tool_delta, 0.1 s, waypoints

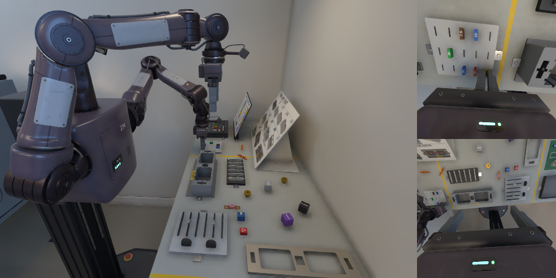R 15 181 652, 0 100 0, -9 0 -100, 110. L -38 507 967, 0 100 0, -8 0 -100, 4. Base. Camera 536, -1 43 90, 100 2 0

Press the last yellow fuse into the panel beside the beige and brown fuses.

R500499500500500500500 L501498481502500500496 B500500500
